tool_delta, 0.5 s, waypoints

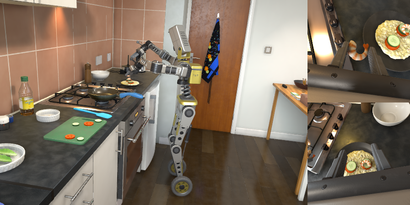R -190 352 2682, -75 63 -22, -29 -1 96, 52. L -202 478 2426, -59 67 45, 62 2 79, 43. Base. Camera 618, 2 29 96, 100 -6 0

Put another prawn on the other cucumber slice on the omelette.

R516500483497510503500 L525611580478489520499 B500500500
